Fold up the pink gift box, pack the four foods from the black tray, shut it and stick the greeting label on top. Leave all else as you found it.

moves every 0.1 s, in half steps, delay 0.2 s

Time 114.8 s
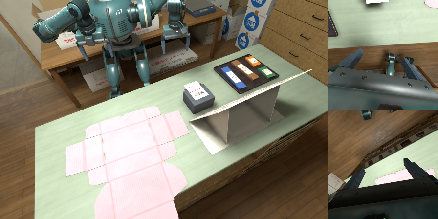C553 R417618419499600500599501514110e353596444 L510629439500600500401500485110e526571512

hold
R500496500 L500496500
R500484500e500484500 L500484500e500484500
R500468500e500466500 L500468500e500466500
R500454500e500456500 L500454500e500456500
R500446500e503452500 L500448500e498454501
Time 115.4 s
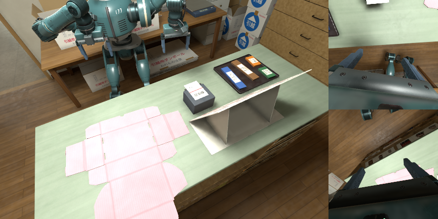C553 R417613419499600500599501514110e354592444 L510624439500600500401500485110e526568512

R500450500e501454502 L500450500e498456501
R500456500e500456500 L500456500e498458501
R500460500e500460500 L500460500e500460500
R500462500e500462500 L500462500e500460500
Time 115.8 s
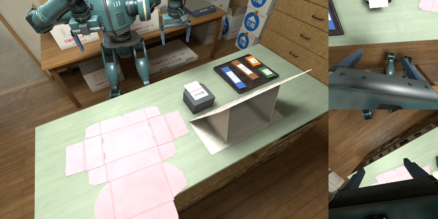C553 R417604419499600500599501514110e354582444 L510614439500600500401500485110e525558513

R500462500e500462500 L500462500e500460500
R500466500e497464500 L500466500e502462499
R500476500e496470498 L500476500e504466499
L500490500
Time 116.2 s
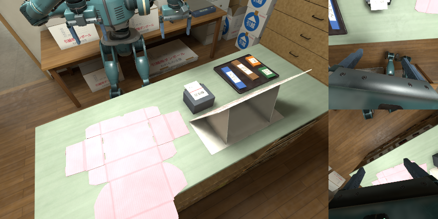C553 R417595419499600500599501514110e354573444 L510605439500600500401500485110e525549513

hold
hold
hold
hold
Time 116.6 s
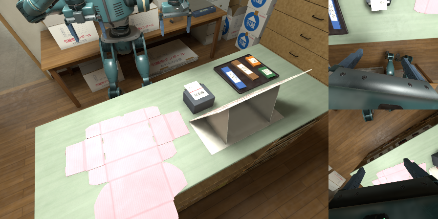C553 R417594419499600500599501514110e353572444 L510605439500600500401500485110e526547512

B501499500
B507496503
B517491509
B529485515
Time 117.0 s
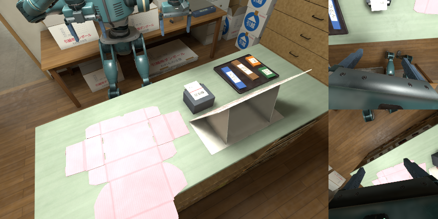C553 R417594418499600499599501515110e353571442 L510605439500600500401500485110e525547512

B540479519
B547475522
B552472525
B555471527
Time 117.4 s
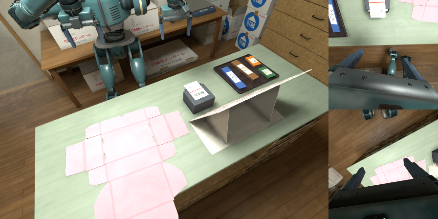C553 R417594401499600499598501520110e353571422 L510605427500600500402500480110e521547501

B554472527
B551474525
B545476522
B537480518
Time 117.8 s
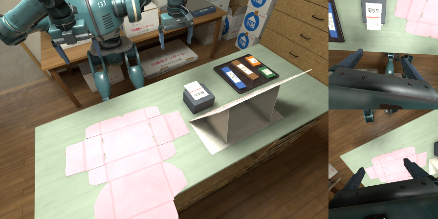C553 R420594374499600500596501529110e354571392 L510605408500600500404500471110e515547485

B527485514
B516492508
hold
hold
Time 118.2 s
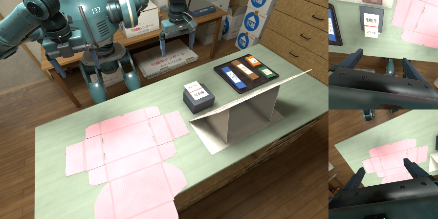C553 R422594363499600500595501532110e356571376 L511605400500600500405500467110e513547475

hold
hold
hold
hold
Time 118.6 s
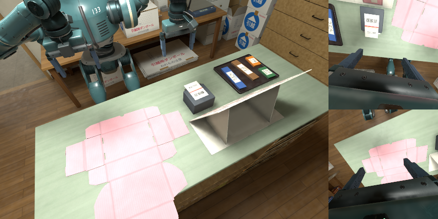C553 R422594364499600499595501532110e356571377 L511605401500600500405500468110e513547476

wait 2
R503502500502500499500
R508502507504498495500
R514504512507496492500
R521508514509496488500e496506498
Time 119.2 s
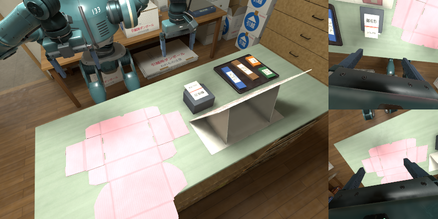C553 R423594364500600500595500532110e356572376 L511605401500600500405500467110e513547476

R527508520511494484500e496502498
R533506528516492481500e493508498
R538506534520492477500e495512496
R543504538522494473500e494514495
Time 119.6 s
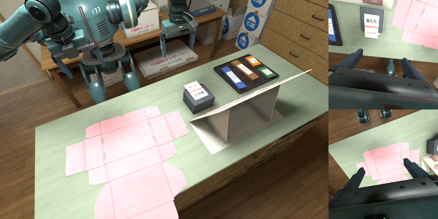C553 R428596368510599508593488536110e355573376 L511605401500600500405500467110e513547476

R548498544526494471500e492516496
R551490549530494467500e492516496
R553482551532496463500e491520494
R552472553536500461500e485522494
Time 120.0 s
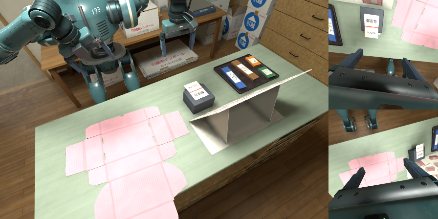C553 R440596378532590529584459535110e354576375 L511605401500600500405500467110e513547476

R552462553542502459500e485524494
R551450549546504458500e488526494
R548438541549508459500e491528494
R544428529553512461500e489526496
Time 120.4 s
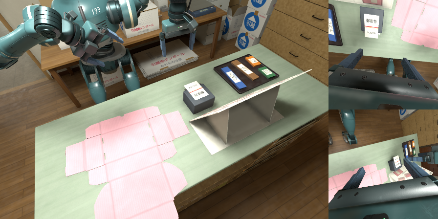C553 R450589388554568550569430520110e352581374 L511605401500600500405500468110e513547476

R541422514557518463500e489528496
R536418498560522463500e485528496
R532418479564526465500e485528496
R527426460566530471500e490534497
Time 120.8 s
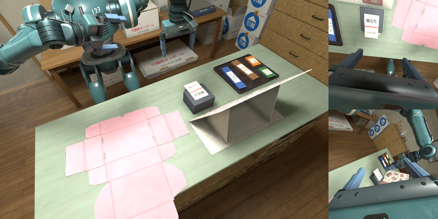C553 R460573394575525562545413481110e349587373 L511605401500600500405500467110e513547476

R525438446566534478500e490536497
R523456438565534484500e492532499
R522472436564534489500e493530500
R522494436565534497500e498534501
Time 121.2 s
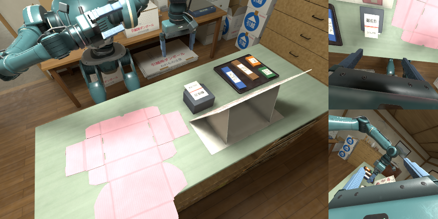C553 R466557383589478540515431429110e347593372 L511605401500600500405500467110e513547476

R520510440563532501500e504532502
R517530440562532506500
R514550442562532513500
R508568447562530516500
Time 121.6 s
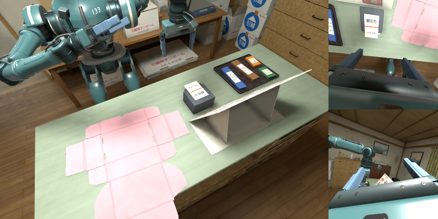C553 R471558369595467502493473404110e348600373 L511605401500600500405500468110e513547476

R502584456560530520500e506534505
R498598467558528527500e506530505
R491610474554526532500e504524505
R480622477549528539500e501520504
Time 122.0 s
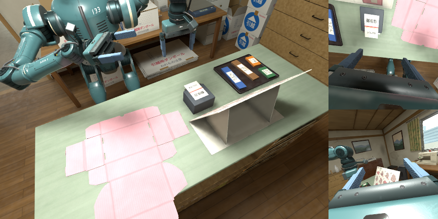C553 R472573360595485473475511404110e348607374 L511605401500600500405500467110e513547476

R468636477541528544500e498518504
R452644473529528553500e494510502
R435646466523528560500e490504500
R415638463521526564500e484500499
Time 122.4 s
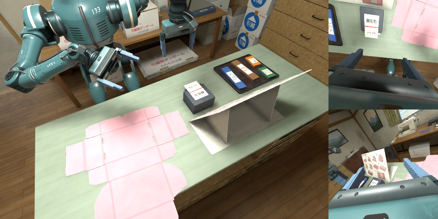C553 R465605354583530453445529422110e348611375 L511605401500600500405500467110e513547476

R399624465524526562500e482500499
R391602471529524556500e480504500
R391576481532522546500e477508502
R395554493536522538500e475510504
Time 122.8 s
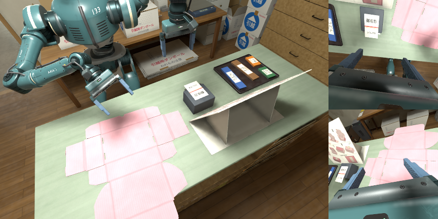C553 R444633347550571450422512439110e343612375 L511605401500600500405500467110e513547476

R400538503538522531500e475510504
R406526511541520524500e474512505
R415514516537516520500e476512505
R424508519535514516500e479512506
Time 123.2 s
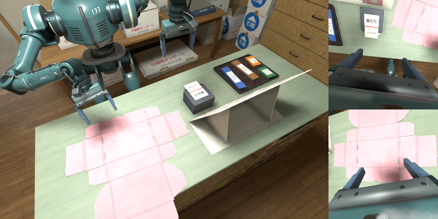C553 R424642347526590465412507453110e337615376 L511605401500600500405500468110e513547476

R434502519532512513500e481508504
R443498517528508511500e484508505
R450496517523504510500e486510505
R461496514519504508500e488506504
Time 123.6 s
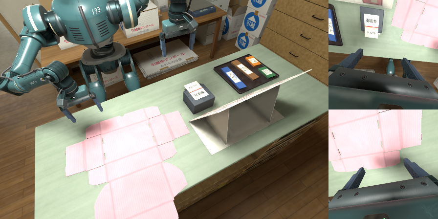C553 R406643352512599490407508464110e333617377 L511605401500600500405500467110e513547476

R468496511515504506500e490504503
R477498510511502504500
R486498505507500502500
hold
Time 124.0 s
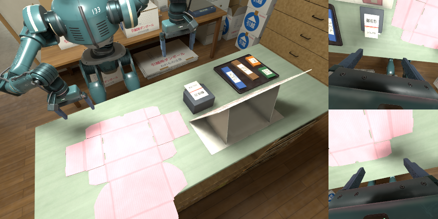C553 R400643355508600500406508467110e330618378 L511605401500600500405500467110e513547476

hold
hold
hold
L504500502500498500500
L512496509500496500500
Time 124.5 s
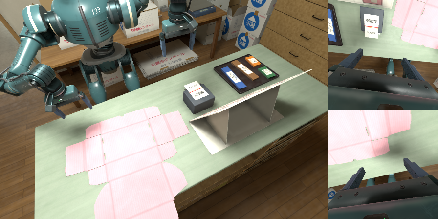C553 R399642355507600503406508467110e330618378 L511605401500600500405500467110e513547476

L520494517499492498500
L529492526499488498500
L535490534499486498500
L541490542499484498500
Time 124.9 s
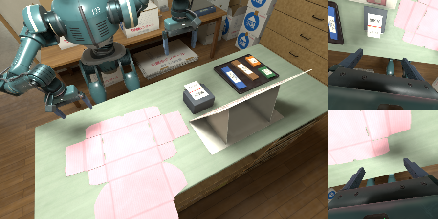C553 R399642355507600502406508467110e330618378 L515604404501600500408501462110e514548479

L546494548497480500500e510510550
L548496554497476500500
L547500560498476501500
L545508564500474503500
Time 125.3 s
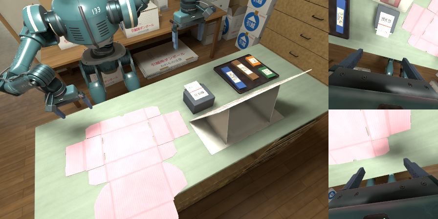C553 R399642355507600503406508467110e330618378 L526602416501600497416500446110e517551490

L542514563498474504500
L535522561499476506500e512548556
L527530557499476508500e511552549
L518538551500478510500
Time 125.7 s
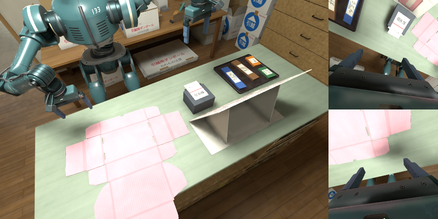C553 R399642355507600502406508467110e330618378 L534605428499600496426496433110e520561503

L508546541501482512500
L498550527502486513500e516576521
L490552513501488512500e516582505
L482552499501492512500e515580494
